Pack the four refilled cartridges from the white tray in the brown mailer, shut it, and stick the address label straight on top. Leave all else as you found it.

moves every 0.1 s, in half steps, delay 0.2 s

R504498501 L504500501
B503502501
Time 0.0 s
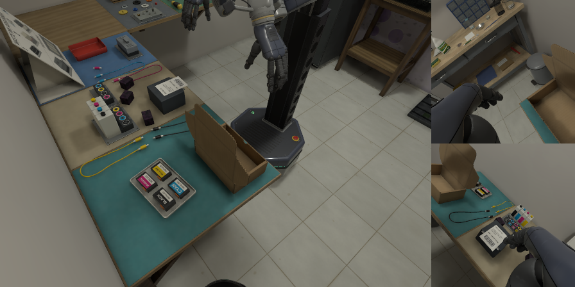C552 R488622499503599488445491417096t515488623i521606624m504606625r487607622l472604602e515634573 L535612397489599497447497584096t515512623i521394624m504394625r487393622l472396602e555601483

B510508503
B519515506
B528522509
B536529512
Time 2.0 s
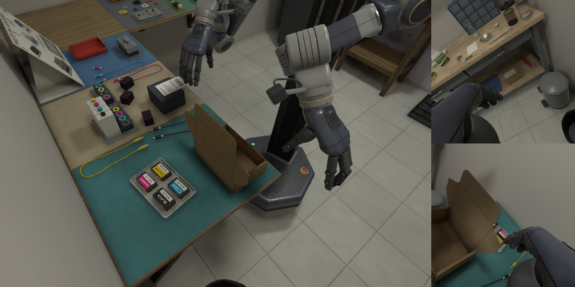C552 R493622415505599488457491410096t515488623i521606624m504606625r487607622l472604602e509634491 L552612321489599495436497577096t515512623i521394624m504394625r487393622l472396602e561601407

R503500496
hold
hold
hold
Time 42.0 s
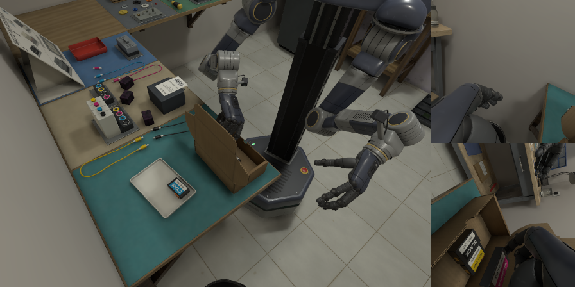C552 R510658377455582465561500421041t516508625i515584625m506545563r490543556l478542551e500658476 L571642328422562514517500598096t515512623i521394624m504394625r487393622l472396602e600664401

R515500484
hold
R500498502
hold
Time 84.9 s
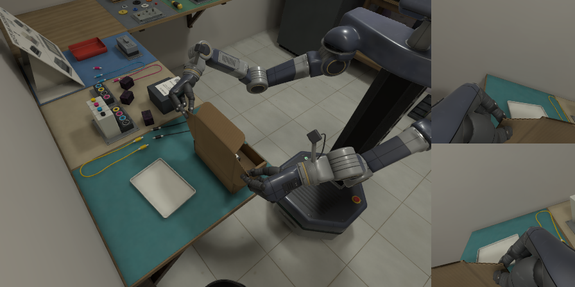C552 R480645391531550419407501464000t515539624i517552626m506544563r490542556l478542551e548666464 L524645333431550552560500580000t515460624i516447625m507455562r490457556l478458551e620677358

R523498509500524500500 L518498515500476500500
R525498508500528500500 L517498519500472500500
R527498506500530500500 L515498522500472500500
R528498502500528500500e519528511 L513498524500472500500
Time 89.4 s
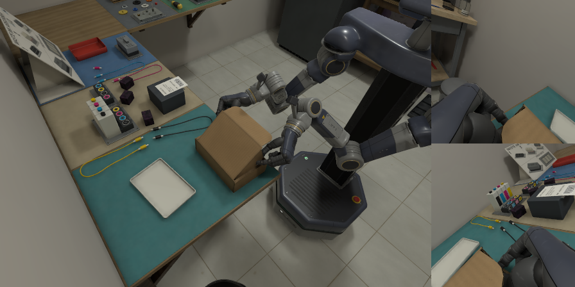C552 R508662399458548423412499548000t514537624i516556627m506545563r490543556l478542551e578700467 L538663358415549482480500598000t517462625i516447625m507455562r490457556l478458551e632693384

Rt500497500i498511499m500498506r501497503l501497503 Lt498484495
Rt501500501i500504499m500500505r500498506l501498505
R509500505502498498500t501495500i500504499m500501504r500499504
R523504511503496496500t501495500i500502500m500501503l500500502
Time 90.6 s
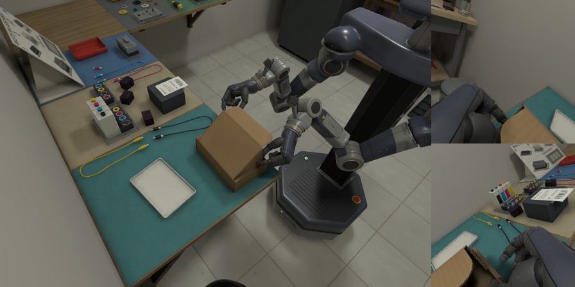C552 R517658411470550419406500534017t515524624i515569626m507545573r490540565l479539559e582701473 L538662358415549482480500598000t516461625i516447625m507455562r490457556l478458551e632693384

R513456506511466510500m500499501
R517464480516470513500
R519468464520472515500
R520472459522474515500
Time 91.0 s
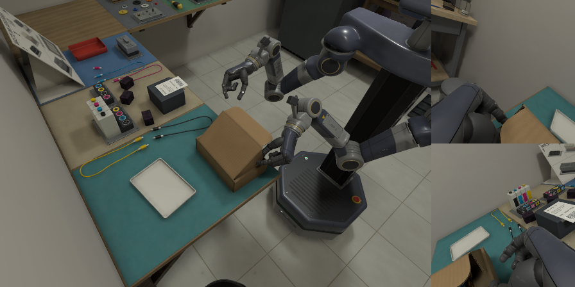C552 R520648418491553416400496508017t515524624i515569626m507544574r490540566l479539559e574693483 L538663358415549482480500598000t515461625i516447625m507455562r490457556l478458551e632693384

R518472458522474515500
R518472460520474517500
R520472461520474517500
R520472461522474515500
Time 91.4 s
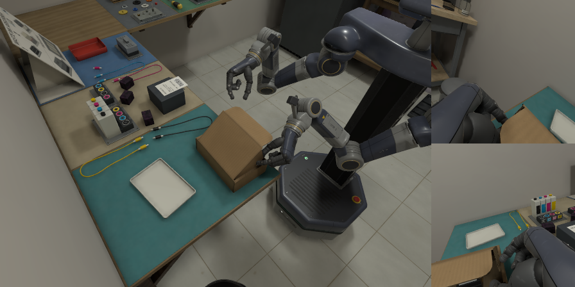C552 R524642411500566425402485486017t515524624i515569626m507543575r490540566l479539560e564683484 L538663358415549482480500598000t515461625i516447625m507455562r490457556l478458551e632693384

R520472461522474515500e461444492
R520472459520474517500e465444489
R521474455520474517500
R522478445520474515500
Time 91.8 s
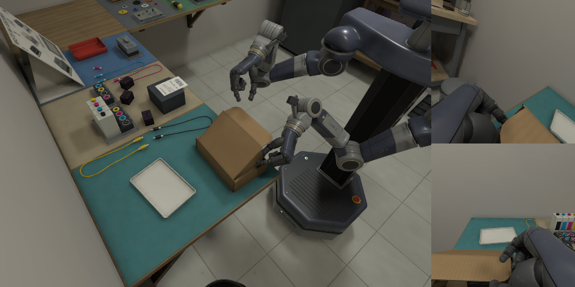C552 R528637403506578437409478464017t515524624i515569626m507543575r490540566l479539560e555672482 L538663358415549482480500598000t515461625i516447625m507455562r490457556l478458551e632693384

R522488433516480513500
R518504420509488507500
R514516417503494505500
R512520419e492498458
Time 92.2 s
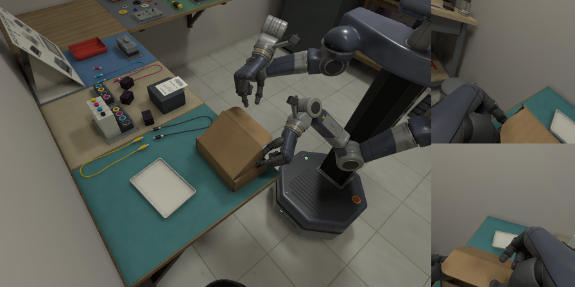C552 R532633391507587450420475445017t515524624i515569626m507543575r490540566l479539560e548660475 L538663358415549482480500598000t515461625i516447625m507455562r490457556l478458551e632693384

R510524433
R507528454
R505530477
R503530490
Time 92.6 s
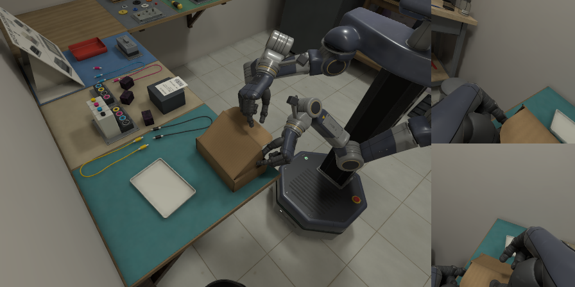C552 R534637374506588452422474442017t515524624i515569626m507543575r490540566l479539560e546659465 L538663358415549482480500598000t515461625i516447625m507455562r490457556l478458551e632693384

R502522498500500500500
R502510500 Lt498484494i502513495
hold
L500506500
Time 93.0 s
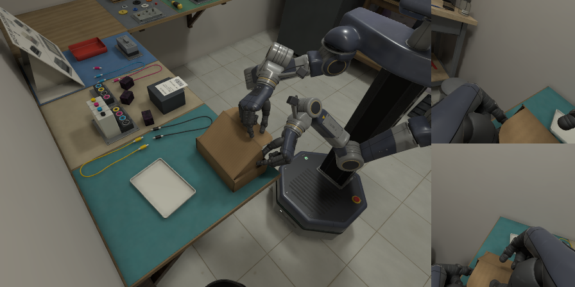C552 R534643371507587452422474443017t516524624i515569626m507543575r490540566l479539560e547663464 L538663358415549482480500598000t515461625i516447625m507455562r490457556l478458551e632693384

hold
Rt499500501
hold
R503500496
Rt499500500
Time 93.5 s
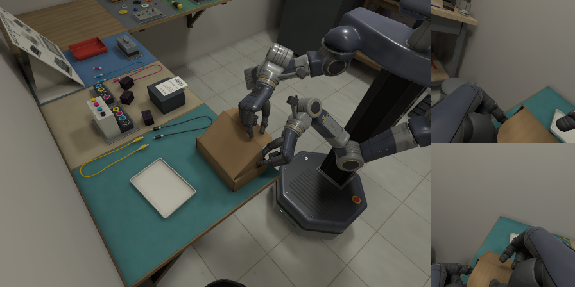C552 R534644371507588452422474443017t516524624i515569626m507543575r490540566l479539560e547664464 L538663358415549482480500598000t515461625i516446625m507455562r490457556l478458551e632693384

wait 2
Lt499492497i501507497
Lt500501500i500501500
Lt500501500i500499500
Lt500502500i500497500
R502500500t500501499 Lt500503500i500496500
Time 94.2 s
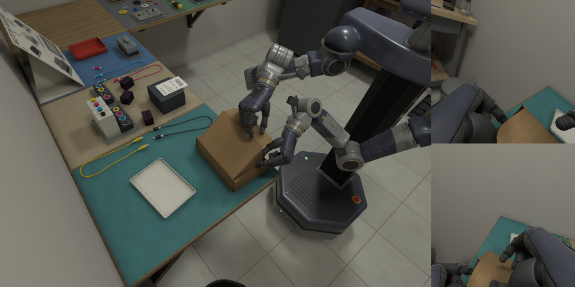C552 R535644371507588452422474442017t515524625i515569626m507543575r490540566l479539560e547664464 L538663358415549482480500598000t515462625i516446625m507455562r490457556l478458551e632693384

Lt500505500i499495500m500500502r500501502l500501501
Lt500503500i499496500m500503504r500504503l501503503
Li499498500m500500505r500501505l501502505
Rt499500500 Lm500502506r500501504l500501503
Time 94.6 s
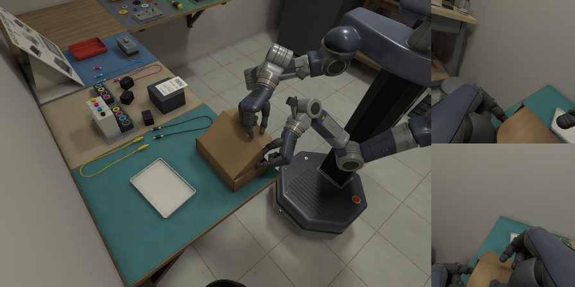C552 R534644371507588452422474442016t515525624i515569626m507543575r490540566l479539560e547664464 L538664358415550483481500598002t515465625i516441626m507455563r490457556l478459551e632693384

Lm500500507r500499505l500500502
L511498506t500506500i500494500l500500502
Rt499499500 L526498514m500499503r500500503
L539496520m500499502l501500502
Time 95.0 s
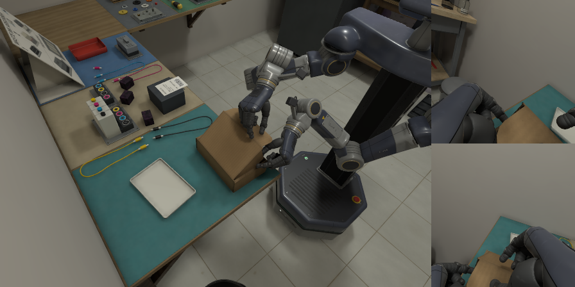C552 R534644371507588452422474443016t515525624i515569626m507543575r490540566l479539560e547664464 L538664358415550483481500598004t515467625i515439626m507457572r490459563l478461556e632693384

L547494523500502500500r500501502
L549494513500508500500t500506500i499494500l500500502
L543492494500518500500t500514500i499486500
Rt500499501 L538492477500528500500l500500501
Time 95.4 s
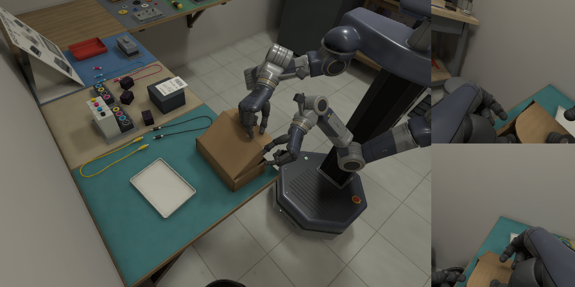C552 R534644371507588452422474443016t515525624i515569626m507543575r490540566l479539560e547664464 L545663362415550484481500598013t515472625i515434626m507456574r490459565l479461558e635696385

L535490467500534500500
L536490463500536500500
L534488463500536500500
L527490466500536500500
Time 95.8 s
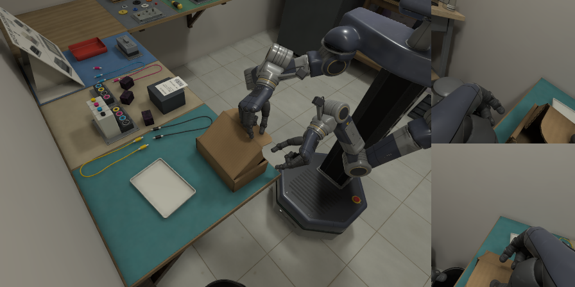C552 R534644371507588452422474443017t515524624i515569626m507543575r490540566l479539560e547664464 L553661359413550500501500600032t515485625i514420626m507456574r490460566l479461559e642701381

L519492466498536500500
L505494468498536498500
L488498470496536497500
Rt500499500 L478502472494536497500
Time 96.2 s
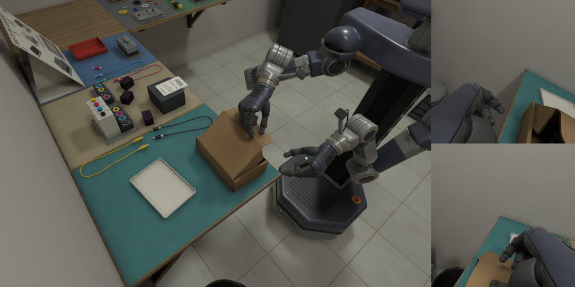C552 R534644371507588452422474442017t515525625i515569626m507543575r490540566l479539560e547664464 L559660352417551524528501596034t515486625i514420626m507456574r490460566l479461559e646703375

L476502474495536495500
L476500474495536495500
L474502474495536495500
L473502476496536497500
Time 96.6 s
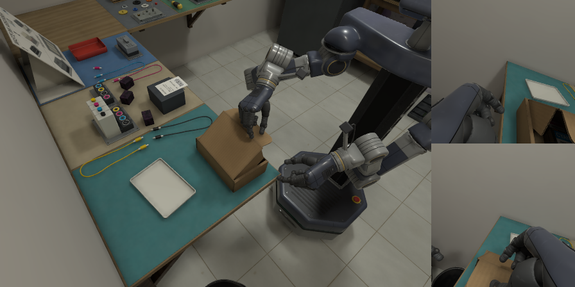C552 R534644371507588452422474443017t515524625i515569626m507543575r490540566l479539560e547664464 L555660347428554543553502585034t515486625i514420626m507456574r490460566l479461559e642700368

L473502476496536497500
L473502476495536495500
L475502476495534495500
L475500476494534497500
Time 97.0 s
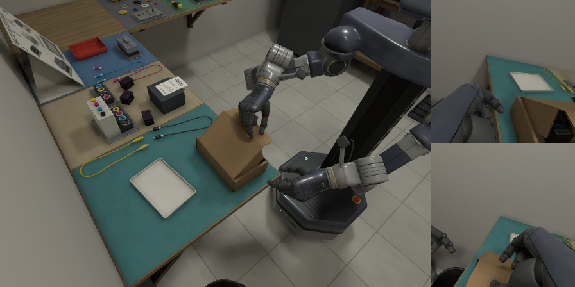C552 R534644371507588452422474443017t515524625i515569626m507543575r490540566l479539560e547664464 L549661342444558559574503567034t515486625i514420626m507456574r490460566l479461559e635694360

Rt501499500 L473500476494536497500
L471502476495536495500
L471502476495534495500
L469504479494532497500
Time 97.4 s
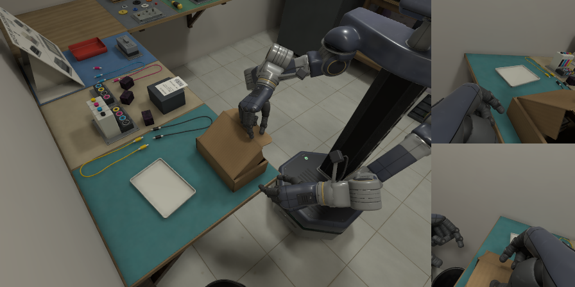C552 R534644371507588452422474443017t515524625i515569626m507543575r490540566l479539560e547664464 L544661337464562569590503544034t515486625i514420626m507456574r490460566l479461559e628684350

L460510486494532497500
L452520497496526497500
L445532514498514498500
L446536526498504500500
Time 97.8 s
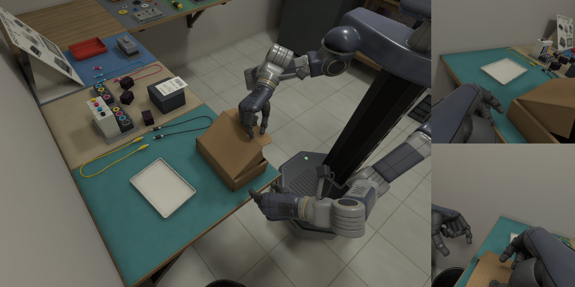C552 R535644371506588452422474443017t516524625i515569626m507543575r490540566l479539560e547664464 L537663333485566574598501519034t515486625i514420626m507456574r490460566l479461559e622669341

Rt499500500 L455532530
L469526530
Rt499501499 L484518528
L494514527
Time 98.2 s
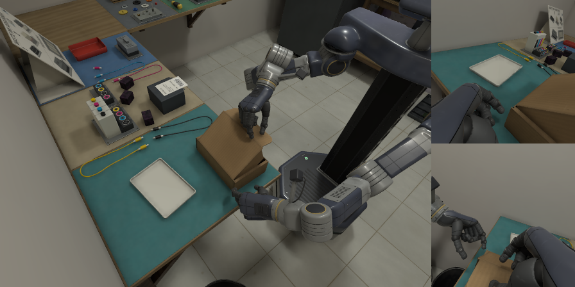C552 R534644371507588452422474443017t516524625i515569626m507543575r490540566l479539560e547664464 L525670337491567574599500512034t515486625i514420626m507456574r490460566l479461559e618660341

L500510526
Rt499500500 L503508523
hold
hold
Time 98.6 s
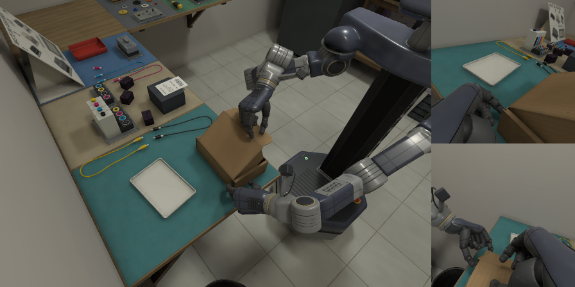C552 R535644371507588452422474442017t515525624i515569626m507543575r490540566l479539560e547664464 L523673343490567574599500513034t515486625i514420626m507456574r490460566l479461559e617663345

Li501501500
Rt499500501
hold
hold
L502498502
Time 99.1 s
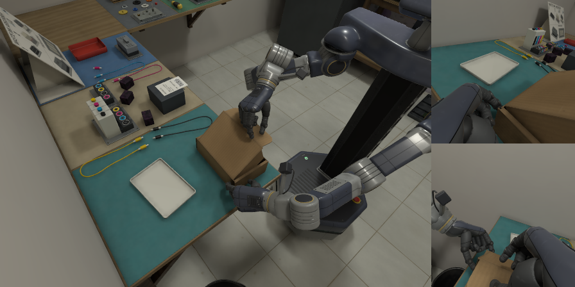C552 R534644371507588452422474443017t515525624i515569626m507543575r490540566l479539560e547664464 L523674344490567574599500513034t515487625i515419626m507456574r490460566l479461559e618665345

hold
Rt499499500 Li500501499
hold
hold
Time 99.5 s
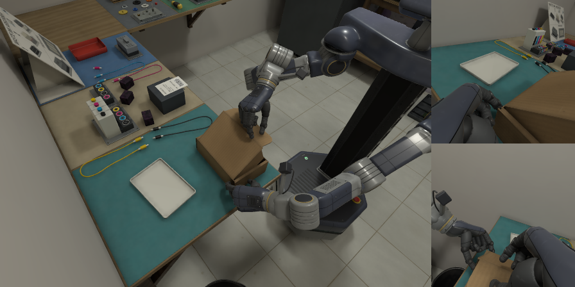C552 R534644371507588452422474443016t515525625i515569626m507543575r490540566l479539560e547664464 L523674344490567574599500513034t515487625i515419625m507456574r490460566l479461559e617665345

R504506499495502505500 Li500501500
R508512499492502511500
R510516499490502515500
R508516499487502516500 Li500502501
R506516499487502518500
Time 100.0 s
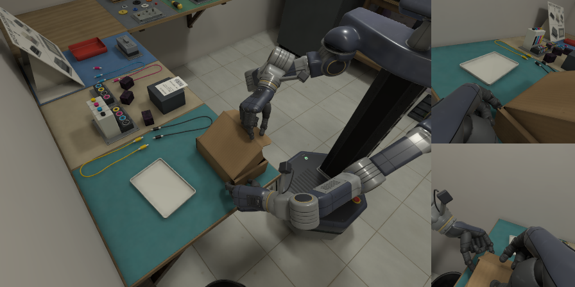C552 R535646371502586449423468444017t514524625i515569626m507543575r490540566l479539560e549667465 L523674344490567574599500513034t515487625i515419625m507456574r490460566l479461559e617665346

R502516498487502518500e526540518
R502514498487500518500 Li501502500
R500514498487500518500t501501499
R498512498487500518500
